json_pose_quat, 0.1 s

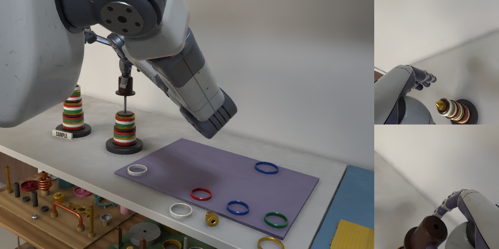R 639 -48 226, 32 15 -94, 95 -3 32, 69, tips 16 16 107, 22 68 127, 4 131 118, -15 128 112, -32 110 97. L 640 109 338, 0 0 -100, -100 0 0, 96, tips 15 12 123, 21 -106 124, 4 -106 125, -13 -107 122, -28 -104 102. Base. Camera -427 -375 468, 94 11 -32, 14 -99 7
{"right": {"position": [0.639, -0.048, 0.226], "rotation": [0.062, 0.697, 0.694, 0.168], "gripper": 0.069, "thumb": [0.016, 0.016, 0.107], "index": [0.022, 0.068, 0.127], "middle": [0.004, 0.131, 0.118], "ring": [-0.015, 0.128, 0.112], "little": [-0.032, 0.110, 0.097]}, "left": {"position": [0.640, 0.109, 0.338], "rotation": [0.000, 0.708, -0.707, 0.000], "gripper": 0.096, "thumb": [0.015, 0.012, 0.123], "index": [0.021, -0.106, 0.124], "middle": [0.004, -0.106, 0.125], "ring": [-0.013, -0.107, 0.122], "little": [-0.028, -0.104, 0.102]}, "base": [0.000, 0.000, 0.000]}

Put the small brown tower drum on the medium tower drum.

{"right": {"position": [0.639, -0.048, 0.203], "gripper": 0.054, "thumb": [0.016, 0.017, 0.107], "index": [0.021, 0.061, 0.125], "middle": [0.004, 0.131, 0.119]}}
